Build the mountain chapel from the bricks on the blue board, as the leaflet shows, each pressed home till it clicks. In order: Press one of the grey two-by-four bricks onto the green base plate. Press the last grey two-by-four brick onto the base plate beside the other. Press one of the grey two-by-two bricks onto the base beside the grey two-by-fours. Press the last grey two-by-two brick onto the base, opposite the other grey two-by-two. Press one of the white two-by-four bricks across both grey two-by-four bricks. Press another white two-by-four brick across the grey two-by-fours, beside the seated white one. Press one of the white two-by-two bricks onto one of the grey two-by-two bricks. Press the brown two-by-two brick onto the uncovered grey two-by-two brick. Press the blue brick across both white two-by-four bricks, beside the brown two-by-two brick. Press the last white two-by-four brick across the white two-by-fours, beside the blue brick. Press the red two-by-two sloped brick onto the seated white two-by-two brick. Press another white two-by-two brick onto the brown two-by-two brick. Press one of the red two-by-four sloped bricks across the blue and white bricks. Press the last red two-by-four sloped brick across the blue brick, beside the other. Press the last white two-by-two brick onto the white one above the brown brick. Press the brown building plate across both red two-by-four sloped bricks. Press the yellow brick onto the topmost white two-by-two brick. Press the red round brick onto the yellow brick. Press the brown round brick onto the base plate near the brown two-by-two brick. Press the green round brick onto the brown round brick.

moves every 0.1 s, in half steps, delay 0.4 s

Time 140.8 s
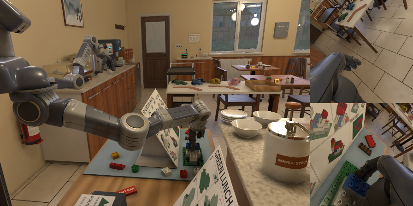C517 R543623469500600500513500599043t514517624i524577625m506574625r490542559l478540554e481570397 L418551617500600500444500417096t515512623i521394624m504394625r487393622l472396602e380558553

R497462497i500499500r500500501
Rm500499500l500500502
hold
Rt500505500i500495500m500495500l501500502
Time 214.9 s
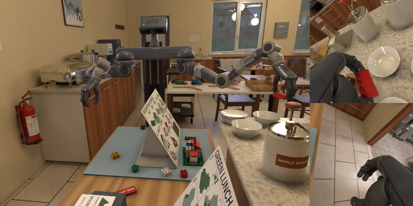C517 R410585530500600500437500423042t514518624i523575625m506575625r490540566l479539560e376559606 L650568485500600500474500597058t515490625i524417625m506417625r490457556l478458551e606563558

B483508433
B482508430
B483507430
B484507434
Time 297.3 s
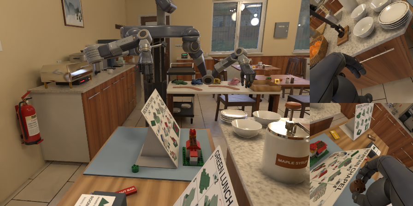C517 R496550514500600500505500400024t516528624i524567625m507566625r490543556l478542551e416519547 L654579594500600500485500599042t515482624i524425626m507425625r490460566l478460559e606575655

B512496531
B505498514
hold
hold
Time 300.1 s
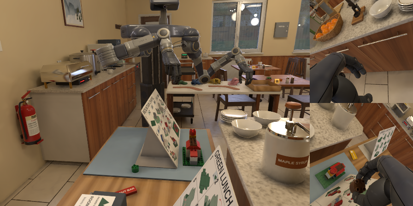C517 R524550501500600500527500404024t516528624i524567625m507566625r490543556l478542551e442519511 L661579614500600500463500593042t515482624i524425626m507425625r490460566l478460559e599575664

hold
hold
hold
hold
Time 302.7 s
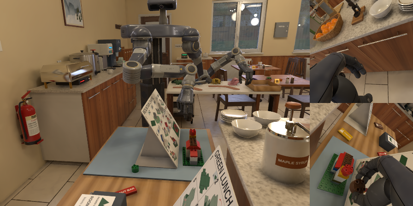C517 R541595491500600500470500405023t516528624i524567625m506566625r490543556l478542551e472536504 L661579614500600500463500593042t515482624i524425626m507425625r490460566l478460559e599575664

Re523436492
Ri497483494m500488496e520456496
hold
hold
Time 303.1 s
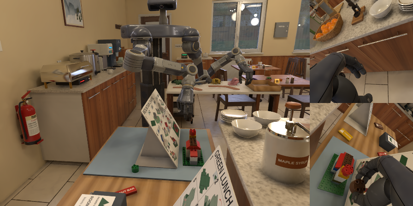C517 R541595491500600500470500405023t516528624i524567625m506566625r490543556l478542551e475525501 L661579614500600500463500593042t515482624i524425626m507425625r490460566l478460559e599575664

R496514499500504500500
R493534493500510500500
R490560488500518500500
R487580482500524500500e517552505
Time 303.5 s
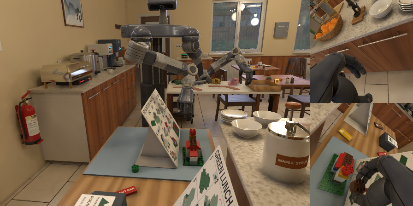C517 R541595492500600500470500405023t516528624i524567625m506566625r490543556l478542551e478515500 L661579614500600500463500593042t515482624i524425626m507425625r490460566l478460559e599575664

R485590483500526500500e522556508
R485588483500526500500e521560512
R488576488498522498500e519552513
R491562494498518498500e521542512
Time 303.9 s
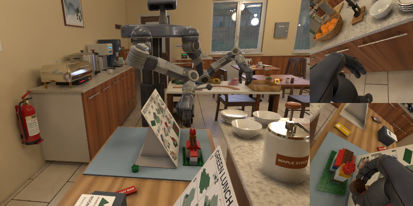C517 R539607489500600500458500409023t516528624i524567625m506566625r490543556l478542551e481524501 L661579614500600500463500593042t515482624i524425626m507425625r490460566l478460559e599575664

R495540497500512500500
R496524499500508500500
hold
R498502500
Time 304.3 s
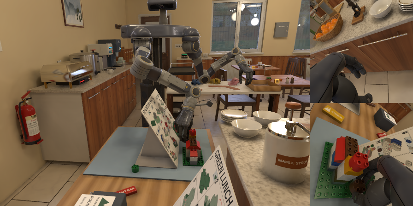C517 R537623486500600500444500417023t516528624i524567625m506566625r490543556l478542551e484533503 L661579614500600500463500593042t515482624i524425626m507425625r490460566l478460559e599575664

hold
hold
R499502504
R499508508
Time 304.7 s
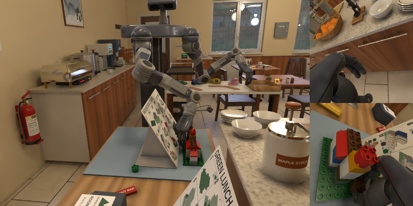C517 R537628485500600500440500420023t516528624i524567625m506566625r490543556l478542551e486538504 L661579614500600500463500593042t515482624i524425626m507425625r490460566l478460559e599575664

R499508506
R498506502
R498506502
R498504502
R498504500
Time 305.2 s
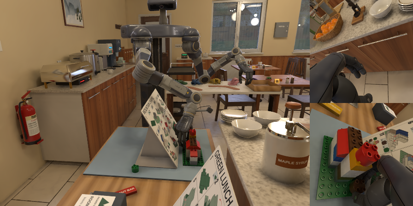C517 R537630486500600500440500420023t516528624i524567625m506566625r490543556l478542551e486539505 L661579614500600500463500593042t515482624i524425626m507425625r490460566l478460559e599575664

R498504500
R498508500
R498516500
R498520500
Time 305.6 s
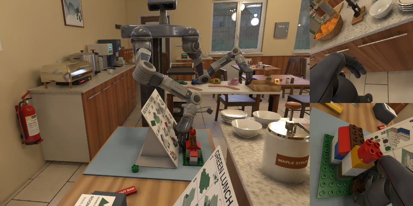C517 R537631487500600500440500420023t516528624i524567625m506566625r490543556l478542551e487540505 L661579614500600500463500593042t515482624i524425626m507425625r490460566l478460559e599575664

R496522503
R498520502
Rt503529489i498486496m499487495
hold
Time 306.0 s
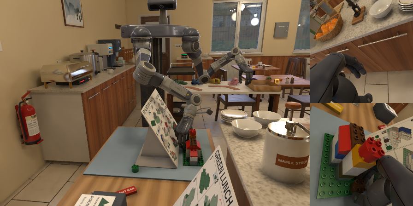C517 R537632486500600499440499420023t516528624i523567625m506566625r490543556l478542551e487540505 L661579615500600499463501593042t515482624i524425626m507425625r490460566l478460559e599575664

hold
R496512503
R496504503t502523493i499489498m500490497e502494498
R496502503t501508498i500496499m500497499
R496500503t500499500i500501500m500501500
Rt500498500i500502500m500502500
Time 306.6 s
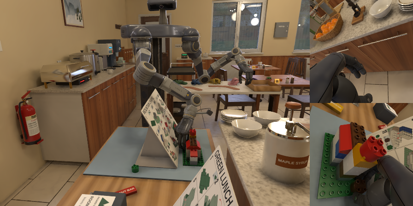C517 R537632486500600499440499420023t515528623i523566624m505565624r490543556l478542551e487541506 L661579615500600499463501593042t515482624i524425626m507425625r490460566l478460559e599575664

R498498502t500497500i499503500m500503500
R498482502t500496500i499504500m500504500
R498462498500498500500t500494500i500506500m500505500r500499502l500499502
R490438481500492500500t500493500i500508500m501507500r500499503l500499503
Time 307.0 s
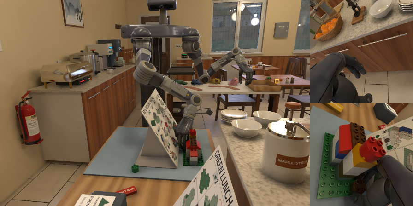C517 R537632486500600500440500420025t515526624i524568625m505566624r490543556l478542551e487540505 L661579614500600500463500593042t515482624i524425626m507425625r490460566l478460559e599575664

R481422465502486500500i501505500r500498507l501497504e460438481
R473424444504478499500t500497501m501504501r500500505l501499505
R466436427504472499500r500499503
R460446418504470499500r500500502l500500503
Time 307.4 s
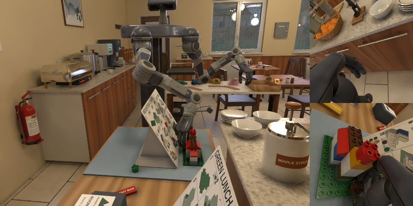C517 R537626486500600500441500419037t515521624i523573625m505571625r490542557l478541552e484536503 L661579614500600500463500593042t515482624i524425626m507425625r490460566l478460559e599575664

R456452415504468499500r500500502e438450503
R453458413502468498500r500500502l500500502e444452506
R451460413502470498500r500500502 Le502500500
R450462416502470498500
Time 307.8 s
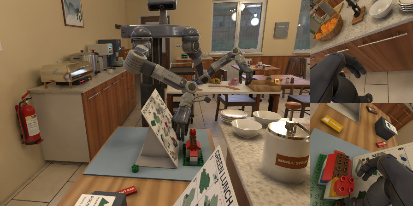C517 R532612474500600502454502411045t515517624i524577625m506576625r490541562l479539557e475525501 L661579614500600500463500593042t515482624i524425626m507425625r490460566l478460559e599575664

R446464414502470498500r500500502l501500501
R437472422502470498500
R428472428500468498500e457496518
R417480438498468498500e451504521
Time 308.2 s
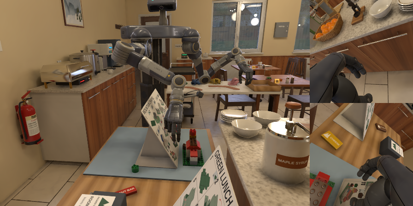C517 R521601453500600505479505402045t515517625i524577625m506577625r490541565l478539559e459513503 L661579614500600500463500593042t515482624i524425626m507425625r490460566l478460559e599575664

R409490450498470498500e450512526
R401502470498470498500e447522530
R398512486496468499500
R398524501496468499500
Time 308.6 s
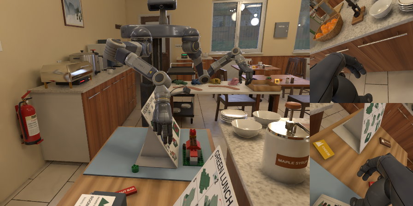C517 R509596437500600506500506400045t515517625i524577625m506577626r490541566l479539560e451512506 L660579614500600500463500593042t515482624i524425626m507425625r490460566l478460559e599575664

R403538514496468501500
R417552525496468501500
R439568536496468501500
R477580543496468501500e488570537
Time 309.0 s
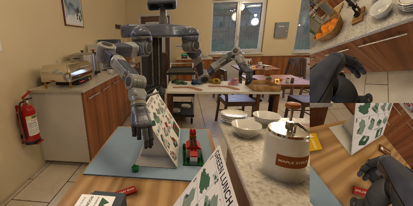C517 R488596429501600504523504403045t515517625i524577625m506577626r490541566l479539560e439517513 L660579614500600500463500593042t515482624i524425626m507425625r490460566l478460559e598575664

R508582545496470501500e500562524
R525570538498474500500e511552514
R530554529498480500500e516540507
R524538520498486500500
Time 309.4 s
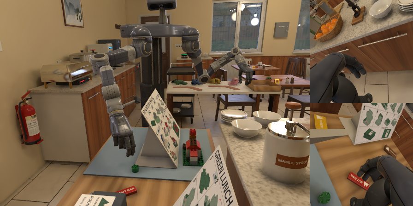C517 R470608434500600502545502411045t515517625i524577625m506577626r490541566l479539560e430532524 L660579614500600500463500593042t515482624i524425626m507425625r490460566l478460559e598575664

R512522512500492500500
R505510505500496500500
hold
R500498502
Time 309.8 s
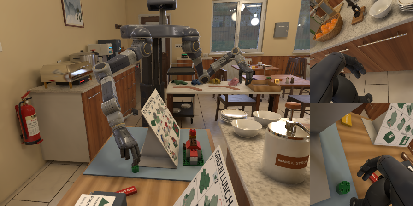C517 R474623441500600500562500421045t515517625i524577625m506577626r490541566l479539560e431543528 L660579614500600500463500593042t515482624i524425626m507425625r490460566l478460559e599575664

hold
hold
hold
hold
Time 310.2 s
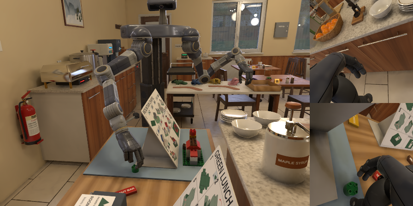C517 R475627443500600500565500424045t515517625i524577625m506577626r490541566l479539560e433546528 L660579614500600500463500593042t515482624i524425626m507425625r490460566l478460559e599575664

R500496502
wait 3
R501504504500510500500
R503510506500520500500
R503518506500514500500
R501524504t500503500i500497501m500497500
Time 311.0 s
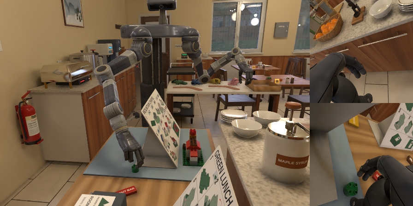C517 R476627443500600500565500424045t515517625i524577625m506577626r490541566l479539560e432546528 L660579614500600500463500593042t515482624i524425626m507425625r490460566l478460559e599575664

R498524502500502500500t500507499i499498500m500497499r500500499l500500499
R500518502t500504500i500498500m500497500
R500510502t500510500i500491500m500490500
R500506502t500511500i500489500m500489500
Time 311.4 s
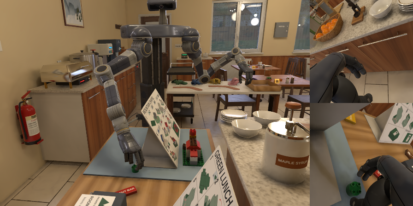C517 R476631443500600500558500418044t515517625i524577625m506576626r490541566l479539560e433547529 L660579614500600500463500593042t515482624i524425626m507425625r490460566l478460559e599575664

Rt500510500i500488500m500489500r500500501
Rt500501500i500499500m500499500l500500501
Rt501513496i499495498m500494497r500500499l500500499
Rt503526490i498489496m499489494r500500497l500500497
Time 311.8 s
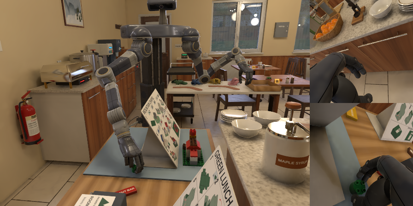C517 R476633443500600500557500418030t515525625i524571626m506569626r490541565l479539559e434548529 L660579614500600500463500593042t515482624i524425626m507425625r490460566l478460559e599575664

Rt504534486i498484495m499484493l501500497
Rt503532487r500500497l501501497
R498488500i497484495m500484494r500500497l501501498
R498472500l500500498e489478496
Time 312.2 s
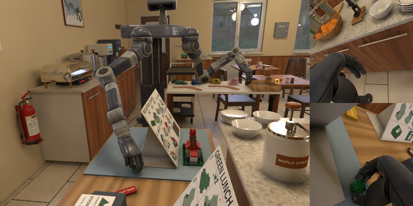C517 R476634443500600500557500418024t515527624i524567625m506566625r490541565l478539558e434549529 L660579614500600500463500593042t515482624i524425626m507425625r490460566l478460559e599575664

R496446501i497483495r500500497l500500498e477460496
R489416498e469448500
R483398495502500498500m499483493r500501497l500501498e468442502
R484394491e474442501
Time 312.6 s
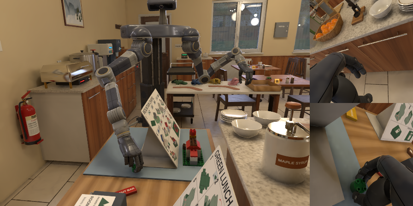C517 R476632443500600500557500418023t515529624i524567625m506566625r490541561l479540555e434548529 L660579614500600500463500593042t515482624i524425626m507425625r490460566l478460559e599575664

R495396483502502498500e486444490
R512398475502508498500r500501498l500501498e498436478
R537408471504518497500
R562420470502528498500
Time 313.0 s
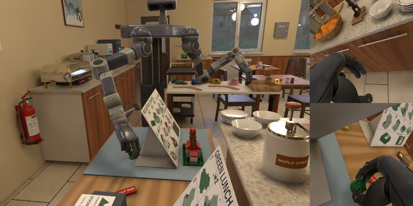C517 R473614442501600500557500418023t515529624i524567626m506566625r490541558l479540553e427537529 L660579614500600500463500593042t515482624i524425626m507425625r490460566l478460559e599575664

R580438479502534498500
R592454493502536498500
R595476517502536500500e557434455
R590500544502536500500
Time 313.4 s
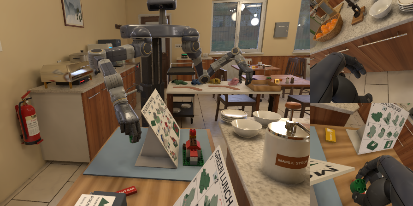C517 R478593436502600502548500412023t515529624i524567626m505566625r490542556l478542551e426523525 L660579614500600500463500593042t515482624i524425626m507425625r490460566l478460559e599575664

R581520564500536500500
R571532574500536500500
R561536578500536500500e547516471
R558538581500536502500e553522470
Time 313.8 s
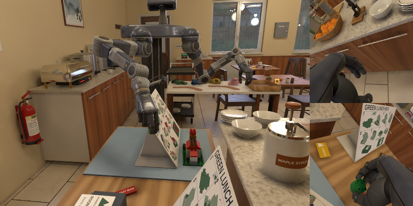C517 R498585437503600502524502403023t515529624i524567626m505566625r490542556l478542551e436508515 L660579614500600500463500593042t515482624i524425626m507425625r490460566l478460559e599575664

R558540581500536502500e565534468
R558544581500538502500e571542468
R556548581500536502500e578552473
R553552580500536502500e583556478
